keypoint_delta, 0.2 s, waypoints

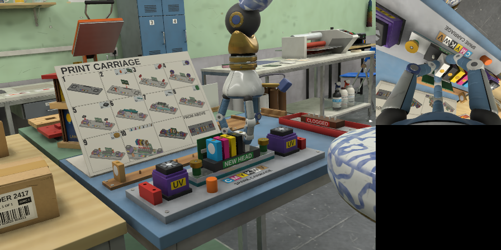R 107 234 792, -4 100 -3, -80 -5 -60, 21, tips 0 -5 144, 23 12 145, -23 12 145. Base. Camera 304, -2 24 97, 100 8 0

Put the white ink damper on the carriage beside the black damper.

R500498500488499491512501509t500515491i477488489m523488489 B500500500
